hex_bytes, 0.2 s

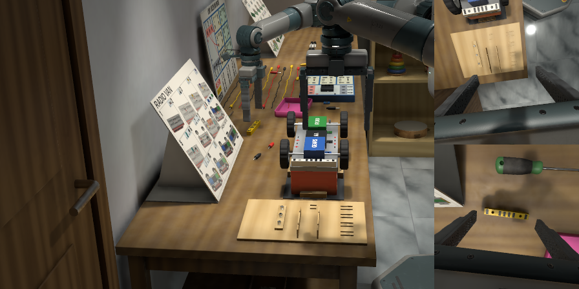R 82 693 2092, 0 100 1, 34 -1 94, 128. L 239 493 1369, 0 100 0, 98 0 -18, 124. Base. Camera 760, -2 36 93, 100 6 0

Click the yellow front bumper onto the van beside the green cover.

8078078D7800800800000800800800800800800080800800800
